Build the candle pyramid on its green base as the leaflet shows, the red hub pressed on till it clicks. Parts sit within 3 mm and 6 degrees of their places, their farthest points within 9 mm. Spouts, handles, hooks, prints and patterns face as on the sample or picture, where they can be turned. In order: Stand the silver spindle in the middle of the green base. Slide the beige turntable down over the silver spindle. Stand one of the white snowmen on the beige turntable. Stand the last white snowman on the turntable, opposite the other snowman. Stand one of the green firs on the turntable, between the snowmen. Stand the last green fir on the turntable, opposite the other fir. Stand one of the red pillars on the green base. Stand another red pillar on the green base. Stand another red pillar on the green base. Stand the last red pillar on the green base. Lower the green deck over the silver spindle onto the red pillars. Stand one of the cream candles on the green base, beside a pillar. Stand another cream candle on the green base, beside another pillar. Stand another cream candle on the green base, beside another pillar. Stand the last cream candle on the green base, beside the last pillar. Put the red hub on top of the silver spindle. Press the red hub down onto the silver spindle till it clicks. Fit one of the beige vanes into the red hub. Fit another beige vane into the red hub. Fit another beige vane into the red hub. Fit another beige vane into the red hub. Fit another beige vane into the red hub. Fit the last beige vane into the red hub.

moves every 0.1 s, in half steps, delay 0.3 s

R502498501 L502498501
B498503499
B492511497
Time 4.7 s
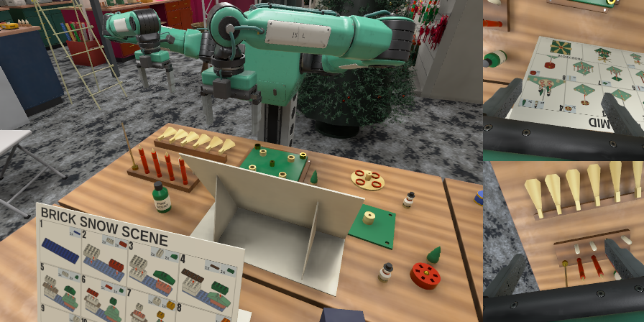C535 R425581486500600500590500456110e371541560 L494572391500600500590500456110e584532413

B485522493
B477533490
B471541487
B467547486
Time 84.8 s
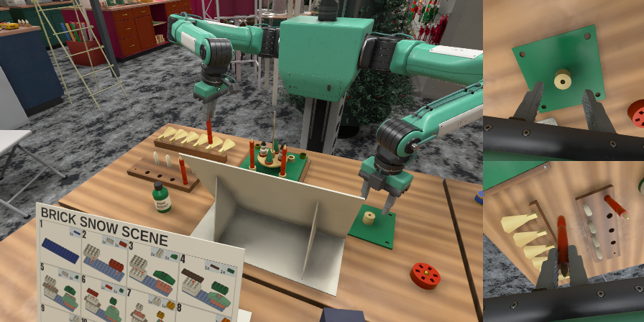C535 R479593453478597513444499417014e446538528 L589631382500600500559500419054e674554417

R637504542501494497500e540488448
R638508539501494497500e550496437
R638516532502494499500e560498427
R637528523502494499500
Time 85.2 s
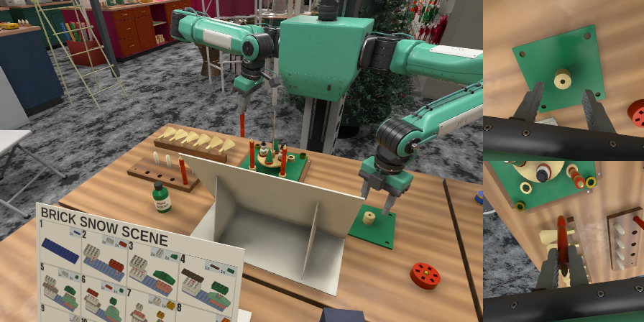C535 R507594462478597513448499415014e453535520 L589631382500600500559500419054e673554416

R626546504501494497500
R608560482499494498500
R569564467
R533558459499498498500
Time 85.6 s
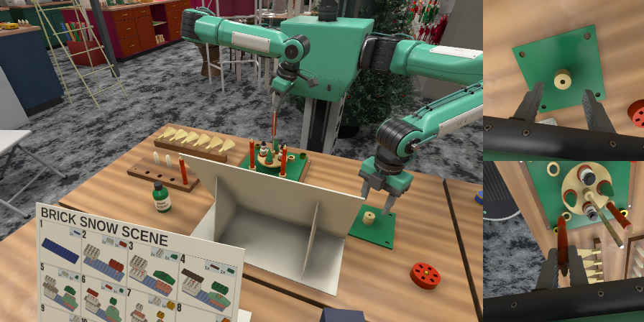C535 R535600466477597512452500412014e467535504 L589631382499600500559500419054e673554417

R510542467
R500524481
R500508493
R499502498
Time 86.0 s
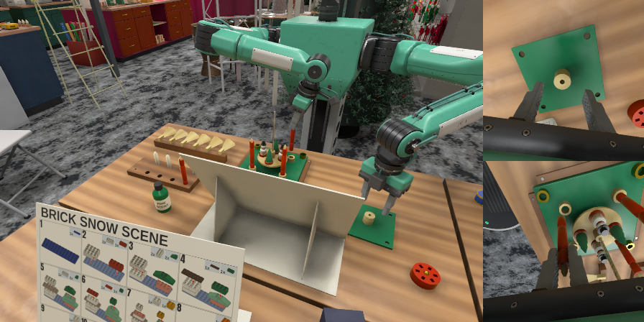C535 R545612458477597512454500411014e476543494 L589631382500600500559500419054e673554416

hold
hold
hold
hold
R501502502501500502500
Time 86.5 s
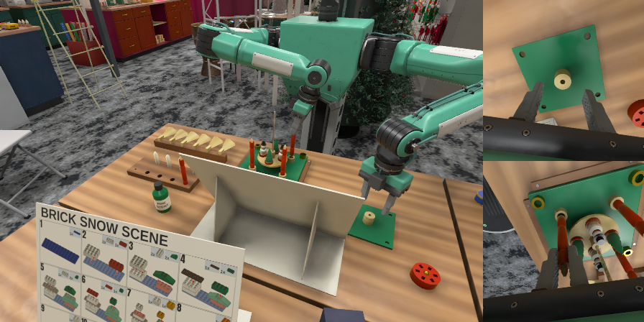C535 R545613457478597512454500411014e476543494 L589631382499600500559500419054e673554417

R501506502
R501512502
R499514503
R499516503500498500500
R499514503
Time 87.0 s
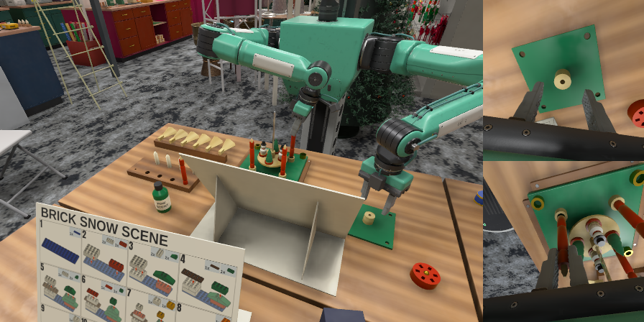C535 R545615457477596512454500411014e477544493 L589631382499600500559500419054e673554417

R499510503500500500500
R499508503
R499508503
hold
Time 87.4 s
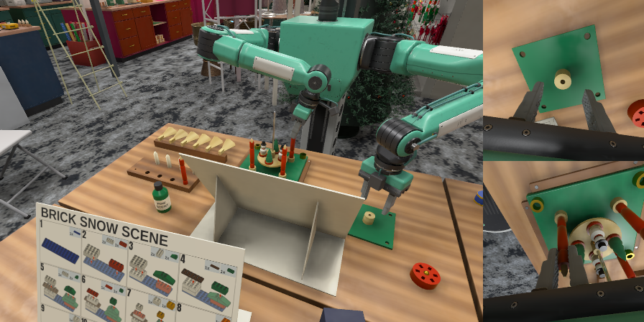C535 R545617457476596512454500411014e477545493 L589631382499600500559500419054e673554416

R499508503
R498516504
R498524504
R498528504
R496530505
R496526505
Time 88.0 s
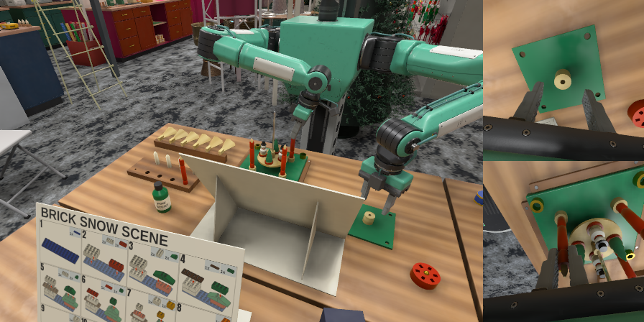C535 R545618457476596513454500411014e477546492 L589631382499600500559500419054e673554416

hold
hold
R499508503
R499500503
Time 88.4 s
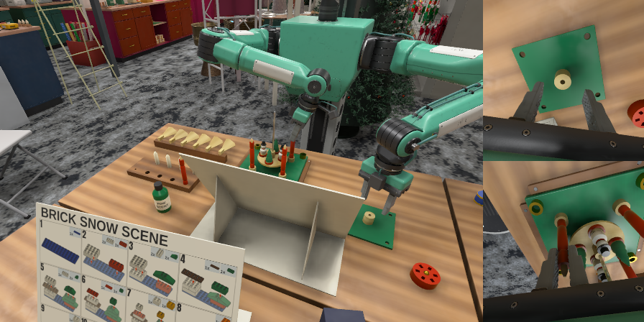C535 R545620457477596512454500411014e477547492 L589631382499600500559500419054e673554416

R499498503
R499498503500500500513
hold
hold
hold
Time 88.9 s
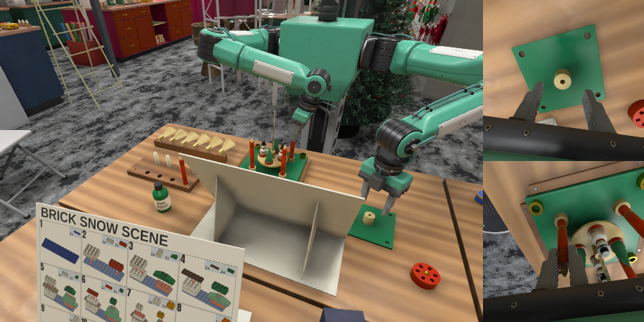C535 R545620457477596513454501411014e477547492 L589631382500600500559500419054e673554416

R501496502
R504486499
R509472499
R512456497
R513444491
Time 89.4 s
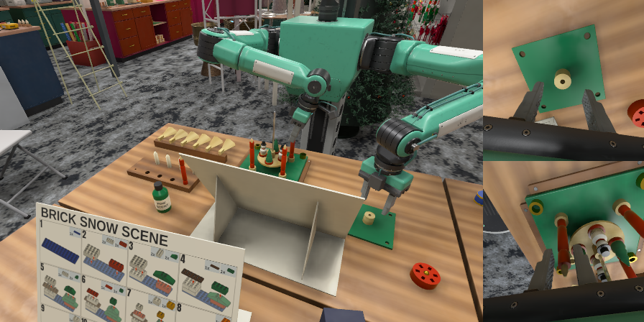C535 R545619457477596513454501411027e477547492 L589631382499600500559500419054e673554417

R503436475500494500500
R484436453500490500500
R453448428498482501500e502474506
R426464412498476501500
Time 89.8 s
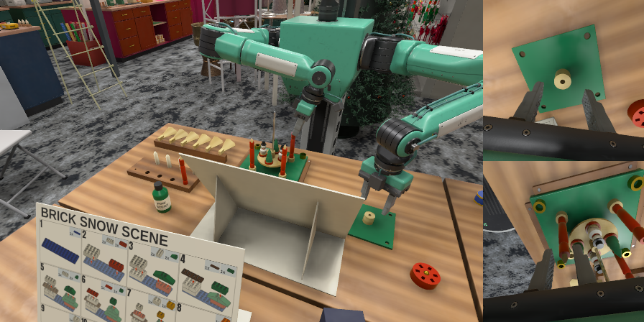C535 R547611455477596513454501411027e479543492 L589631382499600500559500419054e673554417

R401480414499470498500
R387496428499466498509
R375506448498462501500
R370512465498458501500
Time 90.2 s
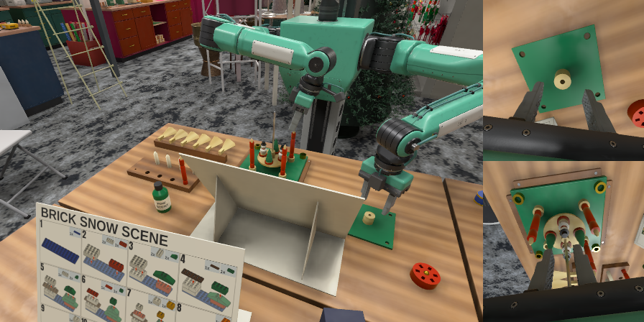C535 R536600438475596509468500405027e478538494 L589631382499600500559500419054e673554416

R367516482498456501500
R364518493500456500500
R365522502500456500500
R368524507500456500500
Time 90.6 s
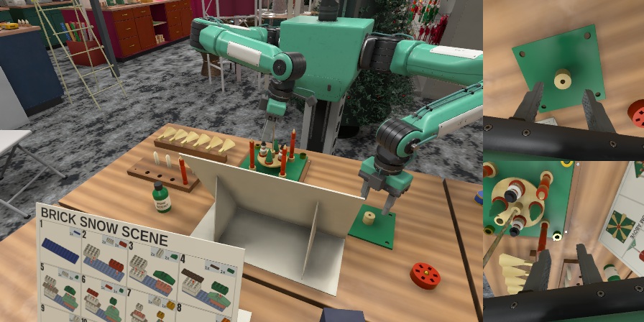C535 R513601428474597502492500400036e469540500 L589631382499600500559500419054e673554417

R370524509500456500500
R371522507500458500500
R382520505500464500500
R398516504498470501500
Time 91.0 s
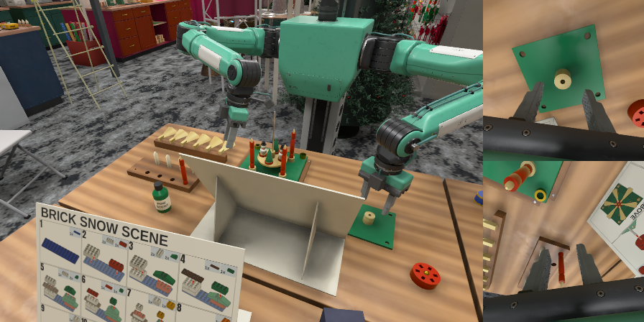C535 R485606427475597494524500403036e455545513 L589631382499600500559500419054e674554417

R425510501498478501500
R451506501500488500500
R477500501
hold
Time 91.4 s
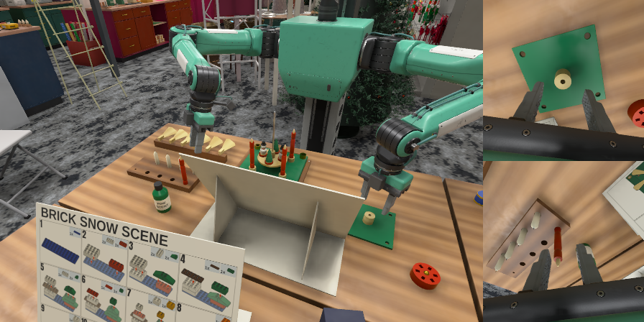C535 R460610428478597487549500413036e446549525 L589631382500600500559500419054e674554417

hold
R499498503
R498500501500498500500
R496510501500486500500e500502500
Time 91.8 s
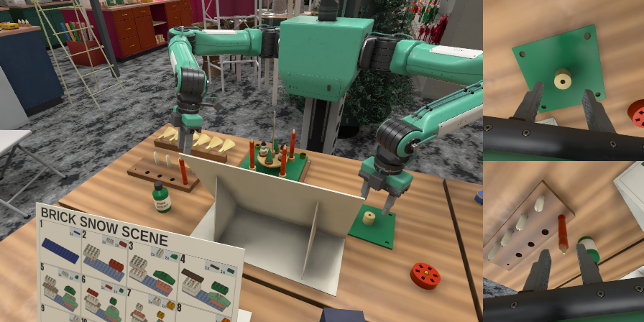C535 R453611428479597486554500416036e444550527 L589631382500600500559500419054e674554417

R493520500498474501500
R489538498498476501500
R488552493500484500500
R491546494500492500500
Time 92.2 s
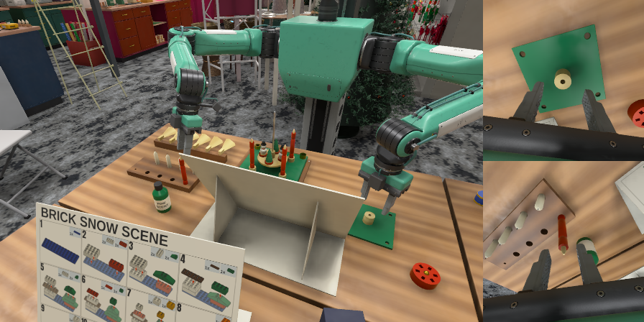C535 R452613428480597484562500421036e444551528 L589631382499600500559500419054e674554417

R495530496500496500500
R497516499
R498508501500500500464
hold
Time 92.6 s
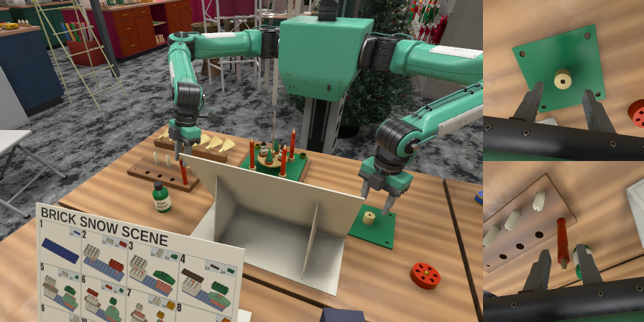C535 R450623426481597483568500426036e443556527 L589631382500600500559500419054e674554417

hold
hold
R499494503
R499470503
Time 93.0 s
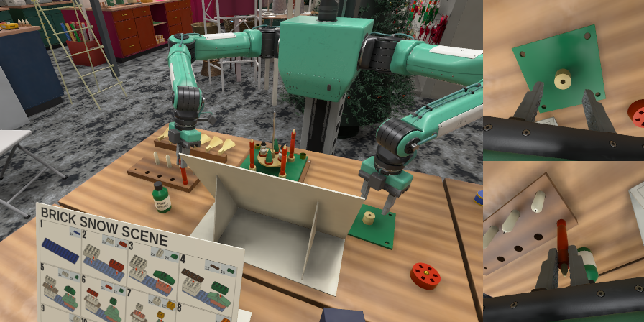C535 R450624426481597483568500427014e444556527 L589631382500600500559500419054e674554417

R504444502
R524438511500494500500
R549450523500488500500
R577466538500482500500
R599474553500480500500
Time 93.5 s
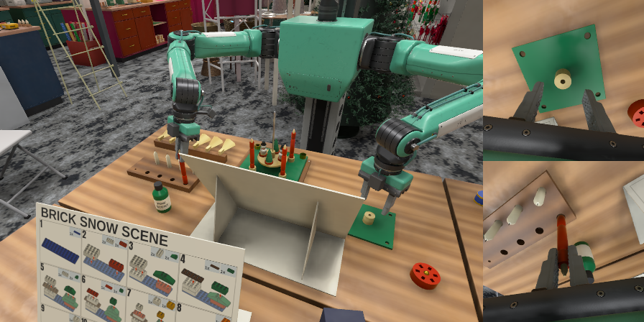C535 R450616426481597482568500427014e444554527 L589631382500600500559500419054e674554417

R607476562500480500500e495476518
R610476567500482500500
R610474569502486499500
R607476573502486499500
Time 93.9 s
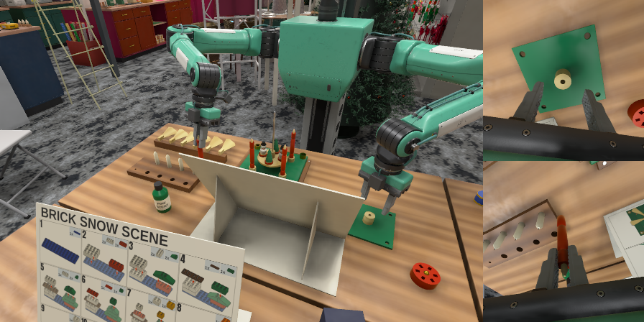C535 R471609436483596479578500438014e442548533 L589631382500600500559500419054e674554417

R607478573501486497500
R607484573501488497500
R608498571502488499500e514488477
R604512568502488499500e518490469
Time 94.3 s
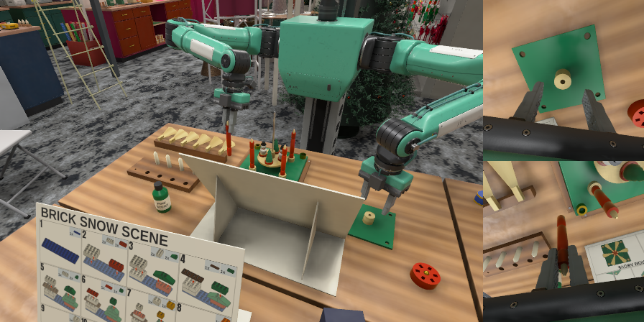C535 R493604451486596478584500446014e441544534 L589631382500600500559500419054e673554417

R585530557502492499500
R562542543502496499500
R538540525
R519528514499498498500
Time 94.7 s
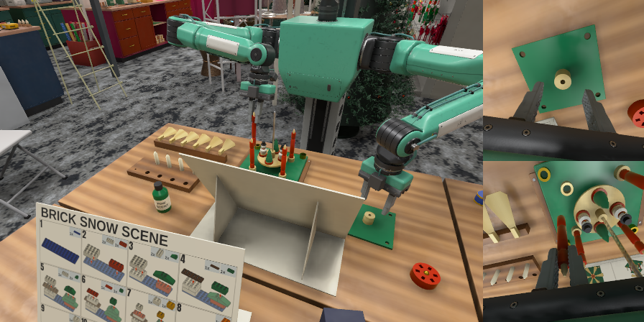C535 R514606464487597477588500453014e445542529 L589631382499600500559500419054e673555417

R507514507
hold
hold
hold
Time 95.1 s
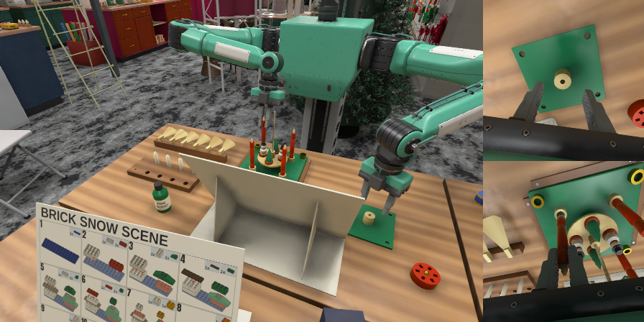C535 R519613468488597477589500454014e446545525 L589631382500600500559500419054e673554416

R498504501
R497510502501500502500
R497514502
R499514503
R499516503
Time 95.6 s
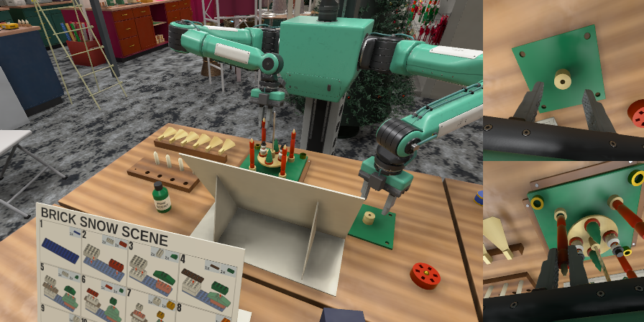C535 R519614468488597477589500454014e446545525 L589631382499600500559500419054e673554417

R499516503
hold
R499506503
hold
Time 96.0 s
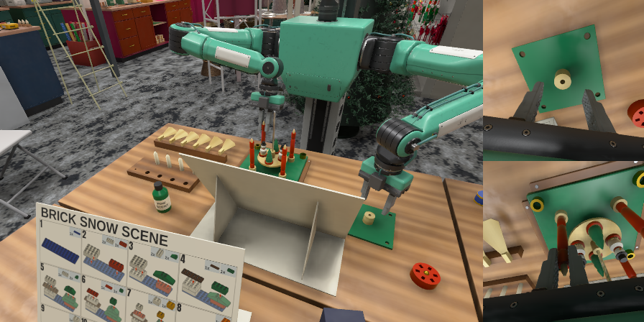C535 R519617468488597477589500454014e446547525 L589631382499600500559500419054e673554417

hold
R499510503
R499516503
R498520501
R498520501
